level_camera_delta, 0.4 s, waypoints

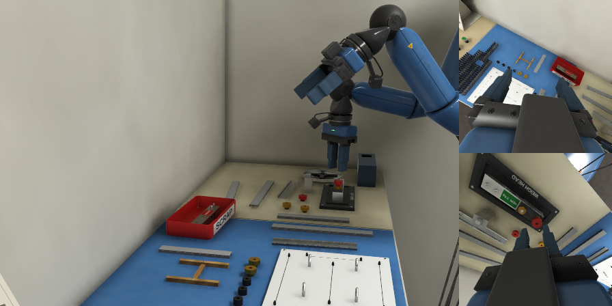R 317 378 1572, -1 100 0, 57 0 -82, 31. L 167 125 1174, -74 66 -10, -13 0 99, 94. Base. Camera 497, 0 21 98, 100 0 0

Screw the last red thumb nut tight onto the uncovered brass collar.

R475496510500422500503 L500500500 B500500500
